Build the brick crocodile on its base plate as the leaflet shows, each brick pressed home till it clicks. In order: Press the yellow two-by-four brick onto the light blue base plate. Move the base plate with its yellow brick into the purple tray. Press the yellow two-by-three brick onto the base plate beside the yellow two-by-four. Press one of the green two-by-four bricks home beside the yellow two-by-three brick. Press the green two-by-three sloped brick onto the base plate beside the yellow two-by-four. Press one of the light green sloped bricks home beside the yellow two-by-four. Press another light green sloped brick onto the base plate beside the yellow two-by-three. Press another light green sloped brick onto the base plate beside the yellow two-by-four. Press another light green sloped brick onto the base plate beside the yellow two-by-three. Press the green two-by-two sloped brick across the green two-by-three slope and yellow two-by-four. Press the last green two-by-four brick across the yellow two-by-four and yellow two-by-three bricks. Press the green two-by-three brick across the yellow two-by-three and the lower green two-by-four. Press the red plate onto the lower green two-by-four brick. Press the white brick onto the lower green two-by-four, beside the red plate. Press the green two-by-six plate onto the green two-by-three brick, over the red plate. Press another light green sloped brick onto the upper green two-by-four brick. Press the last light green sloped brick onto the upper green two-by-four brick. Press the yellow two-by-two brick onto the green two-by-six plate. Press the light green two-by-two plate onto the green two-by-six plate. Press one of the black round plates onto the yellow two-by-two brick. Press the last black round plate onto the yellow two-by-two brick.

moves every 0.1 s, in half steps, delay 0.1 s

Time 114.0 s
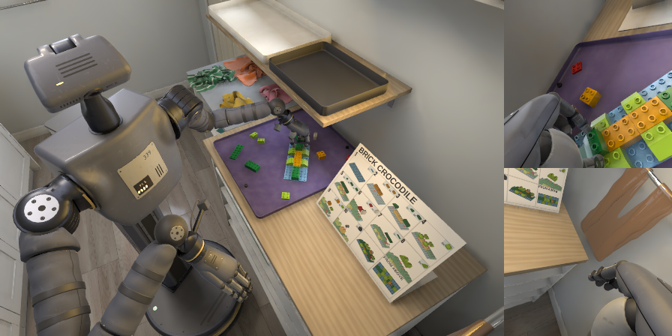C548 R471687322500600500592500460096t515488623i521606624m504606625r487607622l472604602e407659265 L537731489500600500402500519019t515477624i515431625m507455563r490457556l478459551e435690489

L499488499500502500500t500508500i500491500m500501505r500502504l500500503
L500472500500506500500t500506500i500494500m500501506r500501504l500501503
L496458499499514501500t500503500m500500506r500502507l501502506
L472460491499536501500m499500506l500501504
L446470480500560500500m499500505r500500504l500500503e476476524
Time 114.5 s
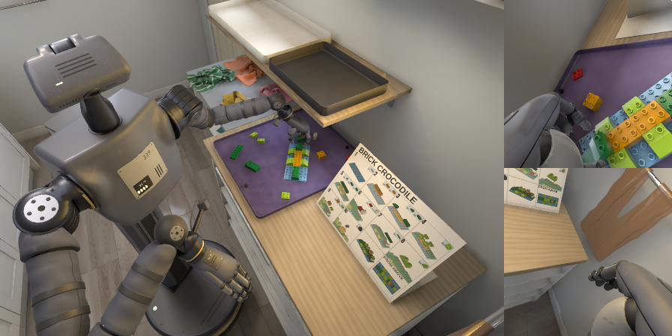C548 R471687322500600500592500460096t515488623i521606624m504606625r487607622l472604602e407659265 L535724488499600500405500532028t515483624i515424625m507456570r490459562l478461556e435686493

L432484474500570500500m500501504r500500502l500500502
L430494474499572501500r500500502l501501502
L431498475499574501500m500500501l501501502
L430500474499574501500r500500502
L430500474499572501500
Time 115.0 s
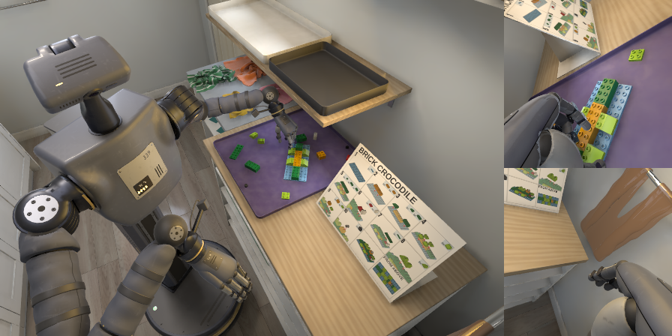C548 R471687322500600500592500460096t515488623i521606624m504606625r487607622l472604602e407659265 L516721481500600501445499584027t515483624i515424625m506456574r490459565l479461559e428680497

L428500475499572501500
L427500474499574501500
L428502472499574501500
L430502474499574501500
L430502474499572501500
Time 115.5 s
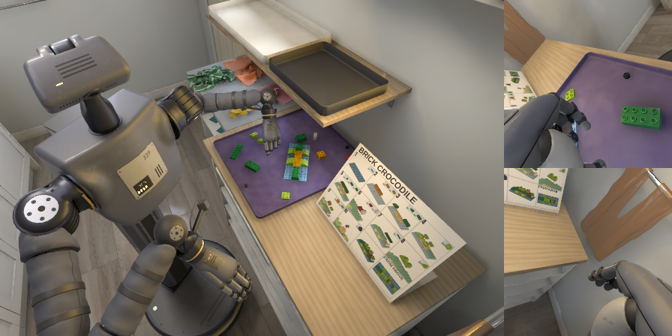C548 R471687322500600500592500460096t515488623i521606624m504606625r487607622l472604602e407659265 L497721474500600501510499600027t515483624i515424625m506456574r490459566l479461559e426675501

L430508474499572501500
L432514477499570501500
L452522483500556503500
L475524491500540503500
L492516497500522500500
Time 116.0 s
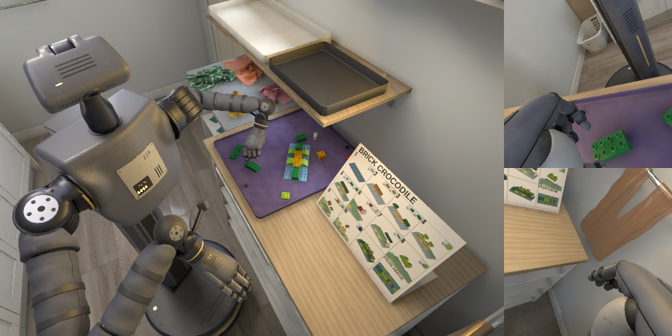C548 R471687322500600500592500460096t515488623i521606624m504606625r487607622l472604602e407659265 L483725469500600500558500581027t515483624i515424625m506456574r490459566l479461559e425671503

L497506500500506500500
hold
hold
L500520497
L500538497
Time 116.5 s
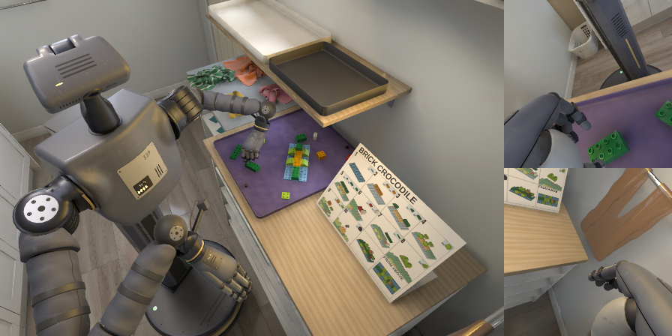C548 R471687322500600500592500460096t515488623i521606624m504606625r487607622l472604602e407659265 L483728469500600500563500578027t515483624i515424625m506456574r490459566l479461559e427671503

L501544499
L500540500t500496500i500504500
L500530500t500495500
L500516500i500504500
L500506500t500496500i500504500
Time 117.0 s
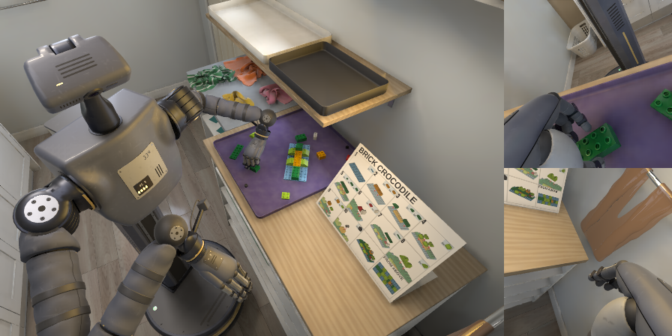C548 R471687322500600500592500460096t515488623i521606624m504606625r487607622l472604602e407659265 L483737468499600500563500578021t515478624i515427625m506456574r490459566l479461559e428673502

L500502500t500497500i500504500
Lt500497500i500504500
Lt500497500i500504500
Lt500496500i500504500
Lt500494499i500506499r500500499
Lt502479494i503521493m500500497r500500497l500499498
Lt503466486i505534485l501500497
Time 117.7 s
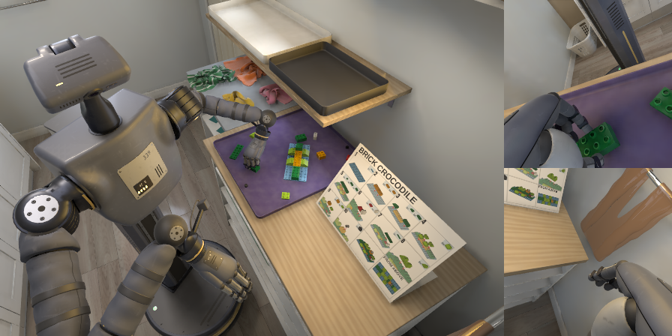C548 R471687322500600500592500460096t515488623i521606624m504606625r487607622l472604602e407659265 L483737468500600500563500578015t515475624i515432626m506456574r490459566l479461559e428674502

L500496500t504462483i506537482m500500497r500500497l501500497
L500476500t504462483i505537482m500500497r500500497l501499497
L500456500500496500500m500500497r500500497l500500498
L506440500500476500500i505538482m500500497r500500497l500500498
L514436503500456500500t506463484m500500497r500500497l500500498
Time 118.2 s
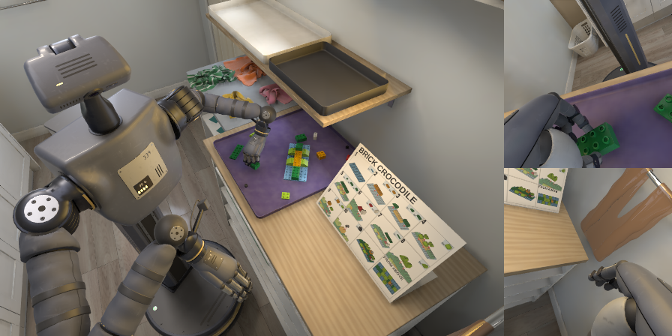C548 R471687322500600500592500460096t515488623i521606624m504606625r487607622l472604602e407659265 L483729468500600500557500582013t514472624i517433625m506456568r490459561l479461555e426672503

L532450505500444500500
L549468508500436500500m500500497r500499497l500499498
L561484510500434500500
L564494510500434500500m500500497
L565498509500434500500m500499498r499499499l500499499
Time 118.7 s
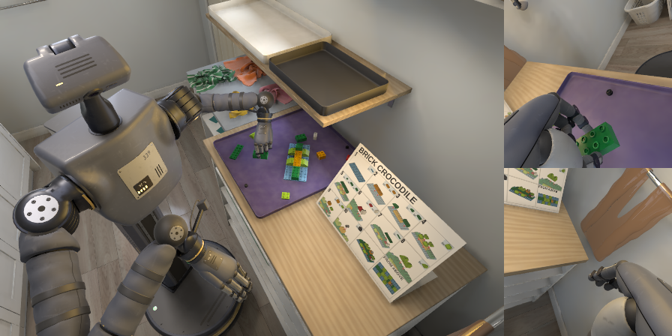C548 R471687322500600500592500460096t515488623i521606624m504606625r487607622l472604602e407659265 L495721470499600500509500600013t515472624i516433625m506456565r490459557l479460552e423675500

L564500510500434500500
L564500510501434499500
L564500510501434499500r500499499l500499499
L564500510501434499500
L564502510501434499500
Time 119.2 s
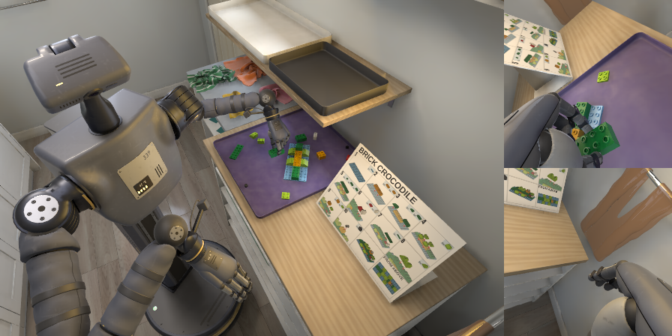C548 R471687322500600500592500460096t515488623i521606624m504606625r487607622l472604602e407659265 L513721474499600500444500583013t515472624i516433625m506455563r490457556l478458551e426682495

L565502509501434499500
L565500509501434499500
L565502509503434497500
L562506509503436497500
L547510508501450499500t507463483
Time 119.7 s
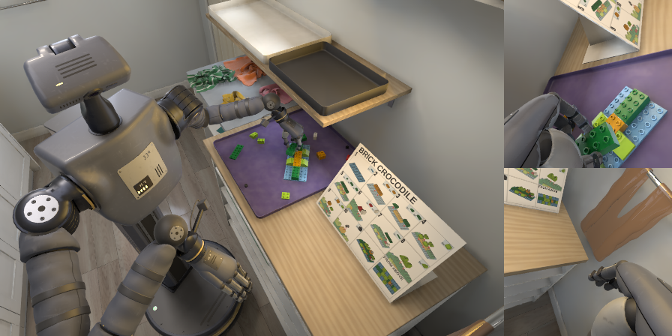C548 R471687322500600500592500460096t515488623i521606624m504606625r487607622l472604602e407659265 L531721476499600499407500536013t515472624i516433625m506455563r490457556l478458551e432688490

L530512505503464500500
L513508502503482500500
L504502499501494499500
L500500500
hold
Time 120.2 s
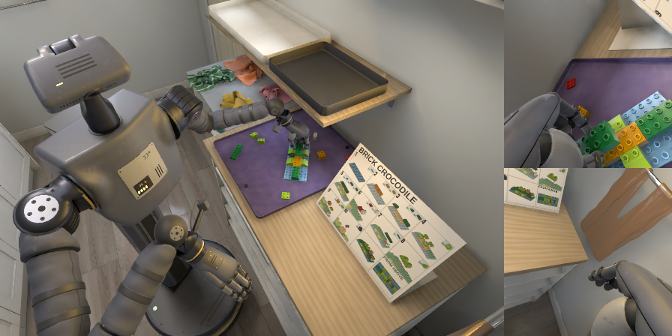C548 R471687322500600500592500460096t515488623i521606624m504606625r487607622l472604602e407659265 L535723477500600500402500520013t518472624i516433625m506455563r490457556l478458551e434691488

L500502500500502500500
L499516501500506500500
L497528503500510500500
L496530504t503463484
L499524504
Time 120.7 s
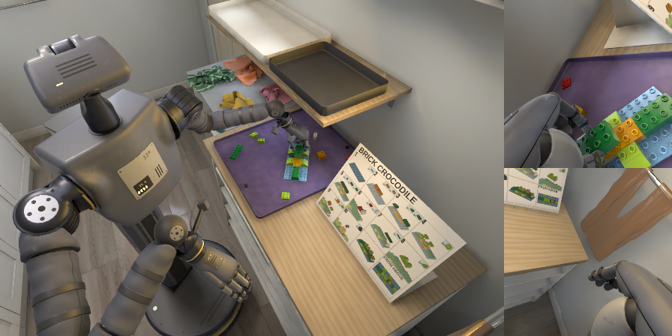C548 R471687322500600500592500460096t515488623i521606624m504606625r487607622l472604602e407659265 L535727477500600500403500524013t518472624i516433625m506455563r490457556l478458551e434691488

L500516503
L500508500
L499504501
L497502503
L500502503
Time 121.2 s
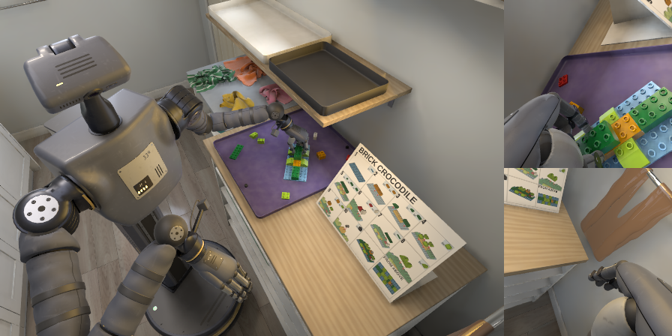C548 R471687322500600500592500460096t515488623i521606624m504606625r487607622l472604602e407659265 L534730478500600500403500525013t517472624i516433625m506455563r490457556l478458551e433692487

L506502500
L501502499
L496502499t502463484
hold
L500504500
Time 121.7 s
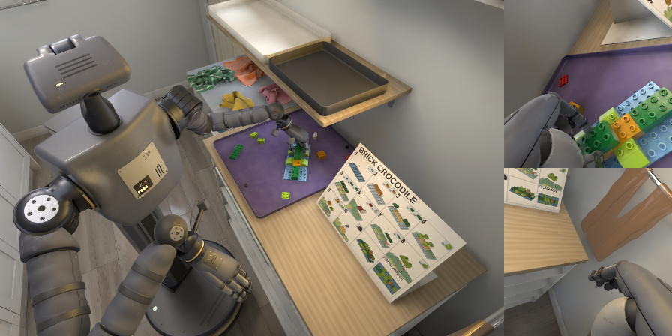C548 R471687322500600500592500460096t515488623i521606624m504606625r487607622l472604602e407659265 L534730478500600500403500525013t517472624i516433625m506455563r490457556l478458551e433692487

L503516500500502503500
L503528500
L499534501499500496500
L494538503499500490500
L501534501500500500500
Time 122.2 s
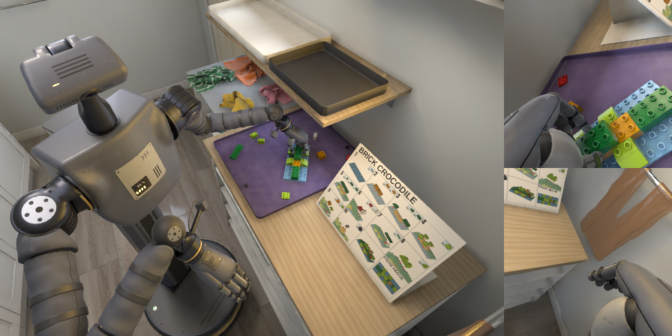C548 R470687322500600500592500460096t515488623i521606624m504606625r487607622l472604602e407659265 L534732478504600500403504525013t517472624i516433625m506455563r490457556l478458551e431693486

L506530500503500514500
L501528501500500508500
L496528501497500494500
L496528501499500499500
L501528501500500508500
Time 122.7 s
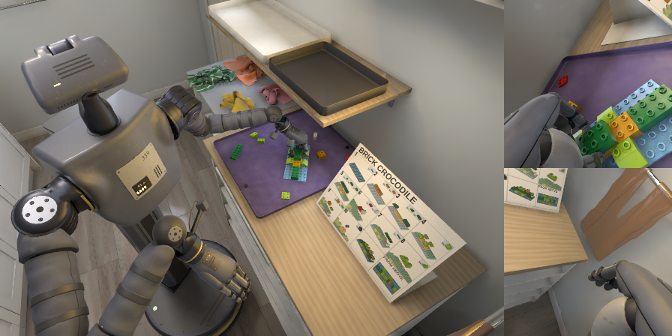C548 R470687322500600500592500460096t515488623i521606624m504606625r487607622l472604602e407659265 L534732478504600500403504525013t516473624i516434625m506455563r490457556l478458551e432693486

L501526501501500510500
L501526501
hold
hold
L500508500t501479494i502520494
L499492501t500501500i500501500
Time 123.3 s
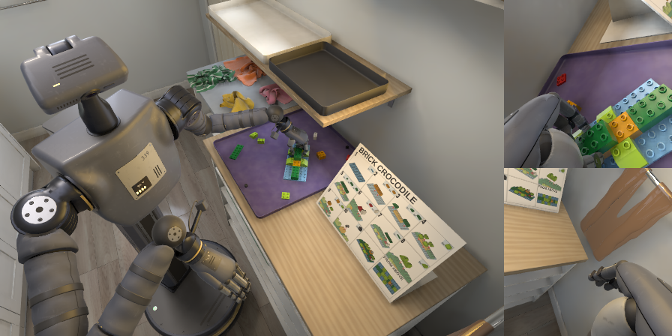C548 R470687322500600500592500460096t515488623i521606624m504606625r487607622l472604602e407659265 L535732478501600500403501525014t516473624i516434625m506455563r490457556l478458551e433692486

L501490501t500502500i500499500
Lt500502500i501498500
L499490499t501502500i501497500
L497486500t500508500i500492500m500501503r500501502l500501501
L500476500500496500500t500507500i500491500m500500506r500503503l501503503
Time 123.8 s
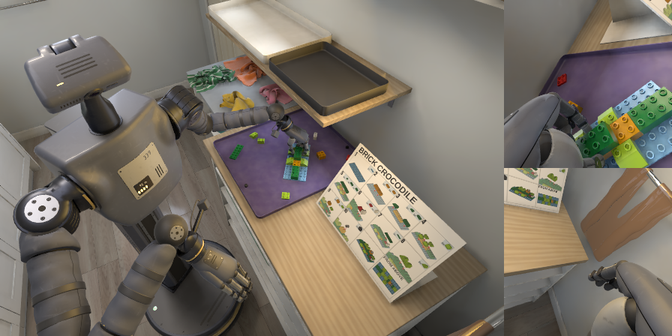C548 R471687322500600500592500460096t515488623i521606624m504606625r487607622l472604602e407659265 L534730478500600500403500525019t516477624i516430625m506455563r490457556l478458551e433691487

L503466503500488500500t499504500i499494500m500500506r500502506l500501504
L504466513500468500500i499500500m500500506r500501504l501502504
L504472524500448500500m500501505r500500503l501501506
L505482531500438500500m500501504r500500502
L508490537500436500500m500500503r500500502l500499503
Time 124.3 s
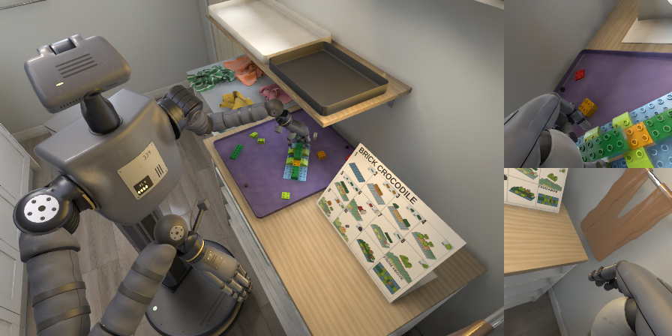C548 R471687322500600500592500460096t515488623i521606624m504606625r487607622l472604602e407659265 L535723482500600500400500497027t515483624i515424625m506456572r490460562l479461557e434694484

L511496540500436500500r500500502l500500501
L511500540503436500500r500500502l500500501
L510500538503434500500r500500502
L508500537501434501500r500500502
L508500540501436501500
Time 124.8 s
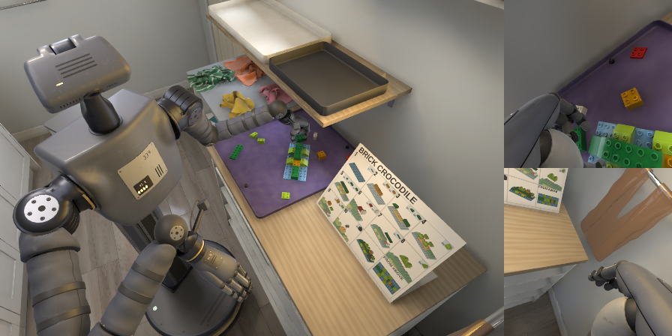C548 R471687322500600500592500460096t515488623i521606624m504606625r487607622l472604602e407659265 L538722492500600500420500440027t515483624i515424625m506456574r490460565l479461560e443700475

L510502541501436501500
L511502540501436501500
L510502538501436501500
L510502538501436501500
L510506538503436500500
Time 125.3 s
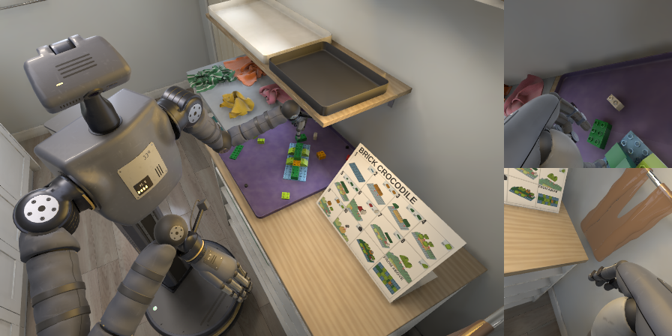C548 R471687322500600500592500460096t515488623i521606624m504606625r487607622l472604602e407659265 L540722503500600500467499405027t515483624i515424625m506456574r490460566l479461560e458701467

L508512537503436500500
L507518533500438500500e560480486
L504518521500450500500
L503516511501466501500
L501510501501484501500
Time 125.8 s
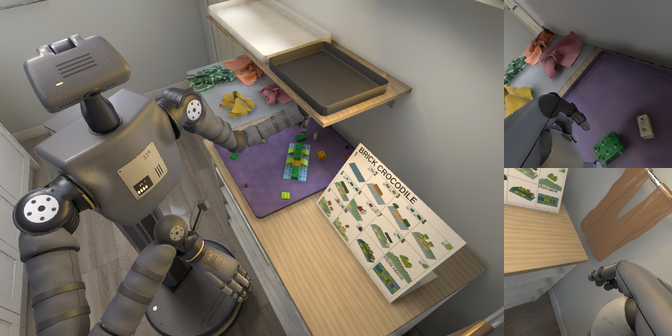C548 R471687322500600500592500460096t515488623i521606624m504606625r487607622l472604602e407659265 L542726511500600500520500402027t515483624i515424625m506456574r490460566l479461560e472697463

L500502500500494500500
L499500499
hold
hold
hold
L499520501t500496500i501503500
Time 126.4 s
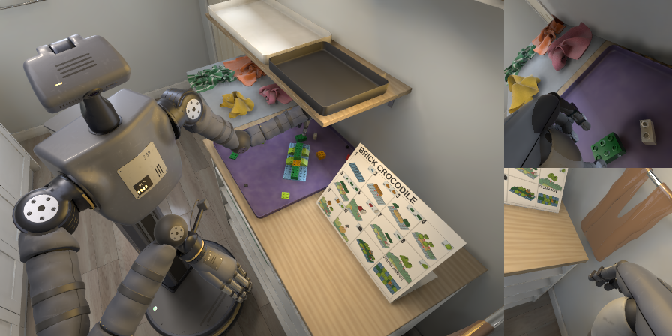C548 R471687322500600500592500460096t515488623i521606624m504606625r487607622l472604602e407659265 L542727511500600500525500403027t515483624i515424625m506456574r490460566l479461560e473697463

L499538501t501486498i502513498m500500498r500500498l500500498
L499544501t500494499i501506499m500500499r500500499l500500499
L501538501t500485497i501514497m500500497r500500498l500499498
L500528500t499500501i499500501m500500502r500500501l500500501
L500516500m500500502
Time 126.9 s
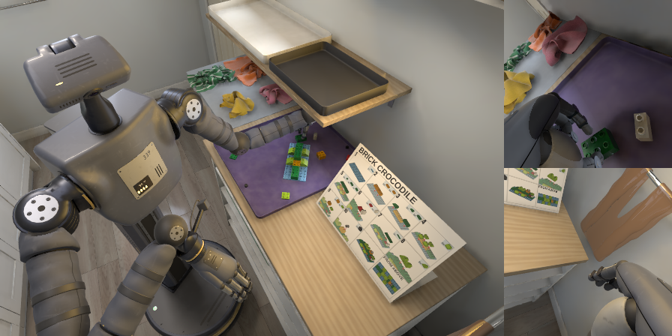C548 R471687322500600500592500460096t515488623i521606624m504606625r487607622l472604602e407659265 L542736511500600500525500403010t515471623i516435624m506456572r490460564l478461558e472698461

L499514499t501494499i501505499m500500501r500500501l501500500
Lt501497499i501503499m500500498r500500499
Lr500499498l501500498
Lm500500498
hold
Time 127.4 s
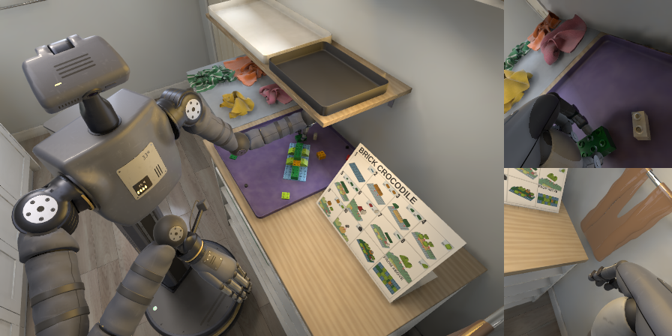C548 R471687322500600500592500460096t515488623i521606624m504606625r487607622l472604602e407659265 L542736511500600500525500403014t515474624i516433624m506456571r490459564l479461557e472699461

hold
L500504500t500498500i500502500
L500498500t499500500i500501500
L500486500t500502500i500499500
L500470500t500503500i500497500
L499456499t500506500i500495500m500500501r500500501l500500501
L500452497t500506501i499494501m500500502
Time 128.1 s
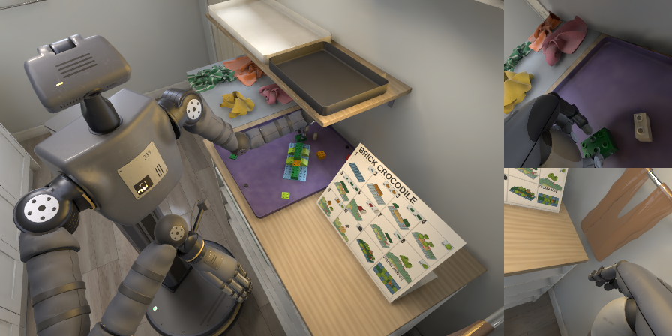C548 R471687322500600500592500460096t515488623i521606624m504606625r487607622l472604602e407659265 L542732511500600500525500403017t515476624i516431624m506456571r490459564l479461557e472698462

L501470499i499495501r500500502l500500502
L500490500m500500502
Lt500501500i500498500r500501501
Lt500501500
L499500501503500500500
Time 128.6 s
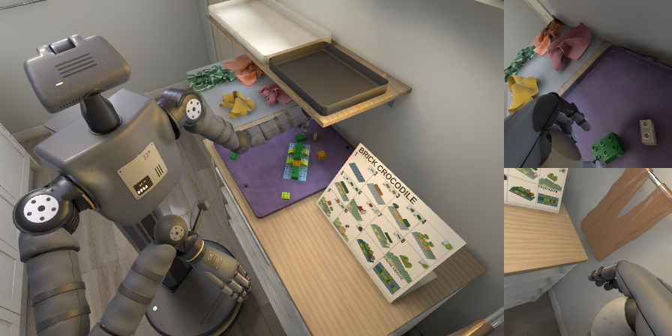C548 R471687322500600500592500460096t515488623i521606624m504606625r487607622l472604602e407659265 L542727511500600500525500403026t515481624i515425625m506457574r490460566l479461559e473697462

L493504510511500503500
L487510518523500506500
L484514524528500506500
L486516522527500507500
L491520514516500504500
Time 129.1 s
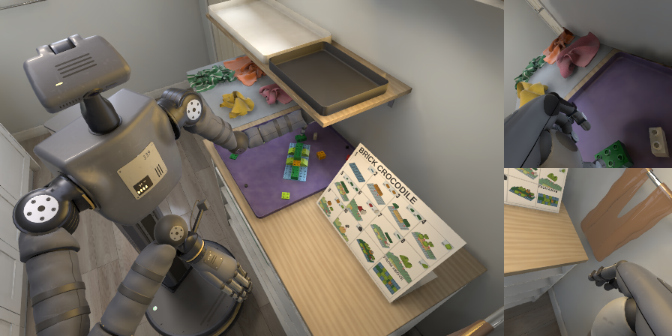C548 R471687322500600500592500460096t515488623i521606624m504606625r487607622l472604602e407659265 L539729516496599516524517404026t515482625i515424625m506457574r490460566l479461559e469699464

L497522506507500501500
L499522501
L500516500
L500512506
L503512514
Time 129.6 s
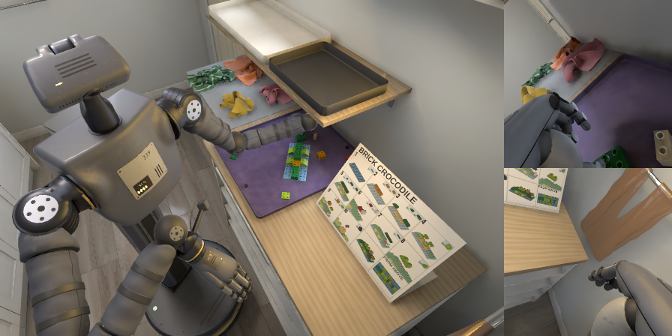C548 R471687322500600500592500460096t515488623i521606624m504606625r487607622l472604602e407659265 L538733517495597522524522406026t514481624i515424625m506457574r490460566l479461559e469699463

L504512518
L505512520t502499500
L504504513e500494511
L501496504t504498500
L500482503
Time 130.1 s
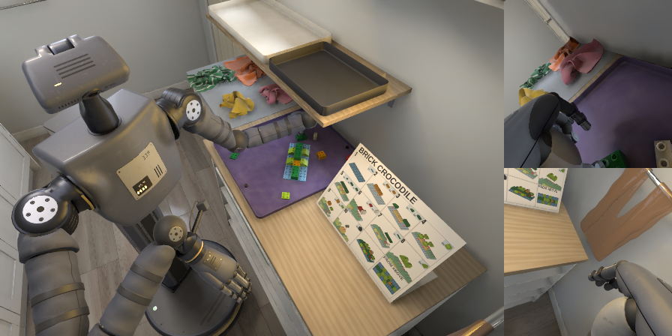C548 R471687322500600500592500460096t515488623i521606624m504606625r487607622l472604602e407659265 L539733520494598521524522405027t514483624i515424625m506457574r490460566l479461559e469698466

L500472500499500499500
L506474489489500497500t499500500
L512482477477500494500
L514488475473500493500
L514492475473500493500
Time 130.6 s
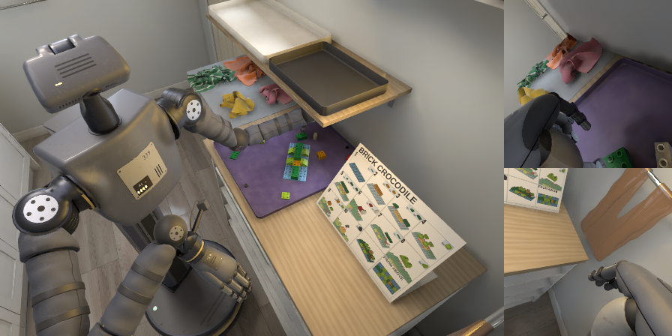C548 R471687322500600500592500460096t515488623i521606624m504606625r487607622l472604602e407659265 L540728518497599513524513404026t515482624i515424625m506457574r490460566l479461559e471697465

L509496483483500497500
L503498494
hold
hold
L501520499500504500500
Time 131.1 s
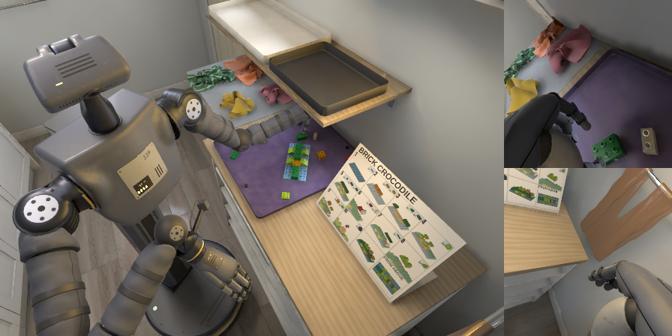C548 R471687322500600500592500460096t515488623i521606624m504606625r487607622l472604602e407659265 L543727514500600500525501403026t515482624i515424625m506457574r490460566l479461559e474696464

L501538499500506500500
L500544497
L499538499t500496500i500504500
L499528499
L500518500t500496500i500504500
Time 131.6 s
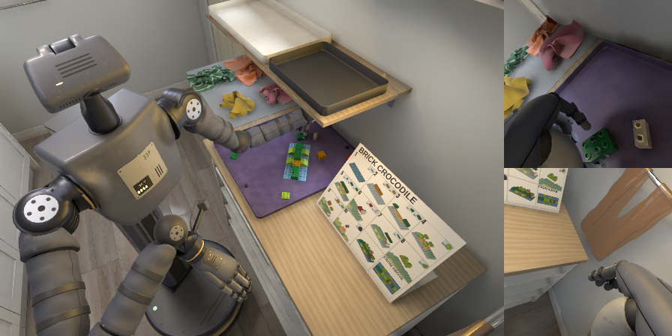C548 R471687322500600500592500460096t515488623i521606624m504606625r487607622l472604602e407659265 L543736513499600500522501402024t515480624i515426625m506457574r490460566l479461559e472698463

Lt500496500i500504500
Lt500496500i500504500
Lt500496500i500504500
Lt500496500i500505500
Lt500494499i500506499
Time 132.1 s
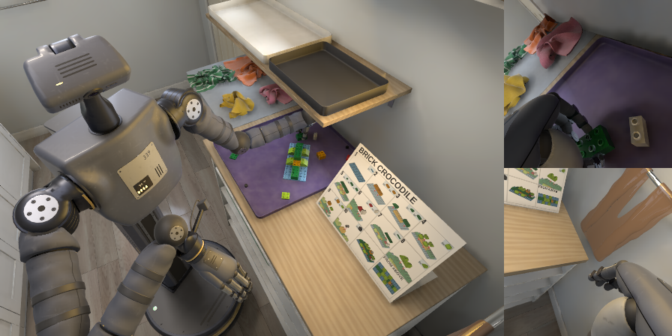C548 R471687322500600500592500460096t515488623i521606624m504606625r487607622l472604602e407659265 L543737513500600500522501402016t515475625i515432626m506457574r490460566l479461559e472698462

Lt502479494i503521493m500500498r500499498l500500498
L500496500t504466486i506533485m500500497r500500497
L500478500t504462483i506537482m500500497l501500497
L500456500499504499500t504461482i507537482m500500497r500500497
L497440494499522499500t504462483m500500497r500500497l501499497
L496438484500542500500m500500497
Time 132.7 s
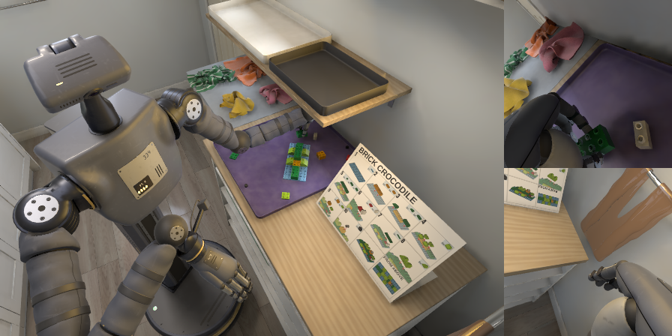C548 R471687322500600500592500460096t515488623i521606624m504606625r487607622l472604602e407659265 L543729513500600500515500401013t515473624i515433625m507456570r490460562l479461556e471698464

L492450469500556500500m500500497r500500497l500500498e449512525
L488466453500562500500m500500497l500500498e438514522
L486482443499564501500m500500497r500499497l500500498e435516516
L486494438499566501500e436514512
L486500438500566500500m500499497l500499498e436510512
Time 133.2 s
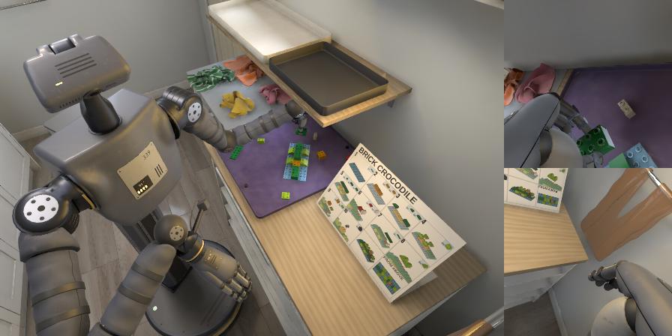C548 R471687322500600500592500460096t515488623i521606624m504606625r487607622l472604602e407659265 L540721501500600500460500408013t515473624i515433625m507456565r491459558l479460553e455702469

L486500438500564500500r499499499e439504515
L485500439497564500500e443500519
L485502439497564500500e446494522
L486502438499564499500r500499499l500499500
L486500438499564499500
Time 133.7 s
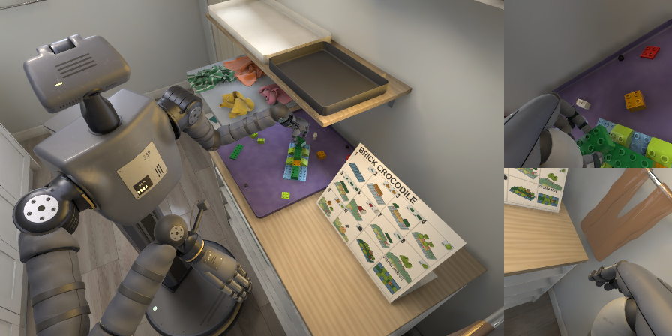C548 R471687322500600500592500460096t515488623i521606624m504606625r487607622l472604602e407659265 L536721484500600501415500447013t515473624i515433625m507455563r490458557l478459551e440701474

L486500438499564501500
L486500438499566501500
L488504439497566500500
L486506443497562500500
L491510456497548500500
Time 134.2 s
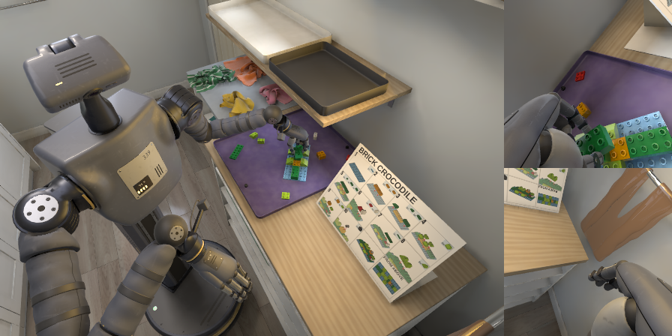C548 R471687322500600500592500460096t515488623i521606624m504606625r487607622l472604602e407659265 L532722467500600501400500505013t515473624i515433625m507455563r490458556l478458551e433695482

L495512472499534499500
L499508487499518499500
hold
hold
L499516504499502501500
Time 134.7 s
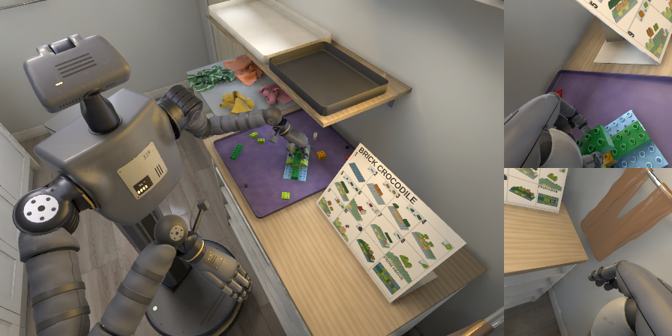C548 R471687322500600500592500460096t515488623i521606624m504606625r487607622l472604602e407659265 L532723463500600500402500521013t515473624i515433625m507455563r490458556l478458551e433694484

L497530506499504501500
L497532506500504500500
L499524504
L499514501
L499508501
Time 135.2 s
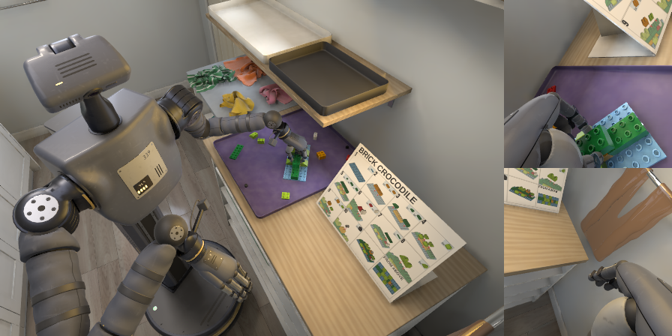C548 R471687322500600500592500460096t515488623i521606624m504606625r487607622l472604602e407659265 L531730464500600500403500523013t515473624i515433625m507455563r490458556l478458551e431694484

L497504503
hold
L501502501
L506502500
L503500500
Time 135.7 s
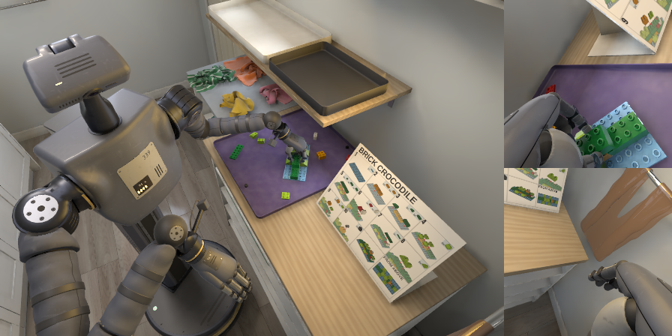C548 R471687322500600500592500460096t515488623i521606624m504606625r487607622l472604602e407659265 L531730465500600500403500523013t515473624i515433625m507455563r490458556l478458551e431694483

L497502500
L497502500
L500504500
L503514500500500503500
L501524499
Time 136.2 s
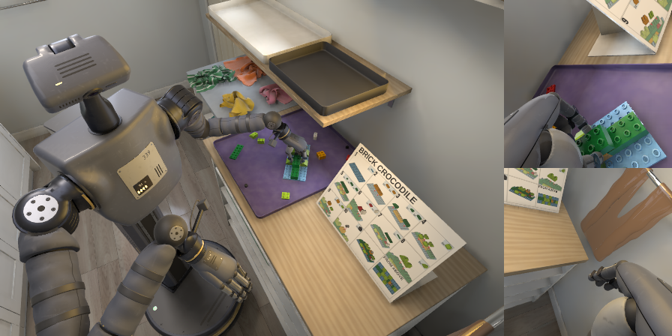C548 R471687322500600500592500460096t515488623i521606624m504606625r487607622l472604602e407659265 L531730464500600500403500523013t515473624i515433625m507455563r490458556l478458551e431694483

L497530500499500496500
L494532503499500490500
L499528501500500500500
L506528500503500514500
L501528501500500508500
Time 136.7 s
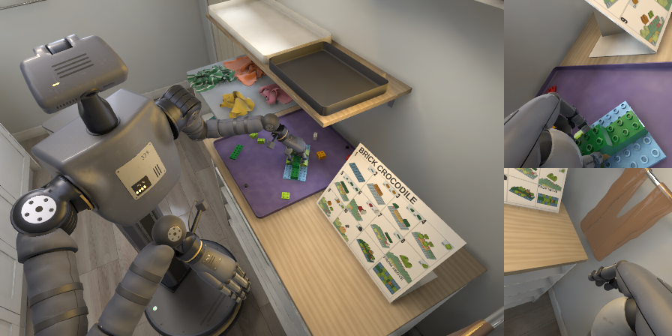C548 R470687322500600500592500460096t515488623i521606624m504606625r487607622l472604602e407659265 L532732464501600501403501523014t515473624i515434624m507455563r490458556l478458551e431695483

L494528503497500494500
L496528501499500499500
L500526500500500508500
L501526501501500510500
hold
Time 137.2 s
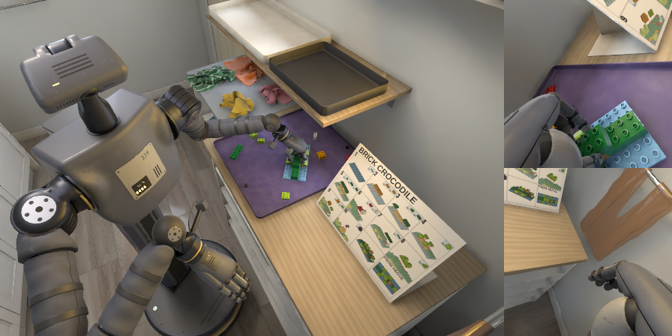C548 R470687322500600500592500460096t515488623i521606624m504606625r487607622l472604602e407659265 L532732464502600500403502523014t515474624i515434624m507455563r490458556l478458551e430695482

L500526500
hold
L499522501t503469489i505528489
L499510501t501489498i502510498
L499496501t500501500i500499500
L499494501t500502500i499498500
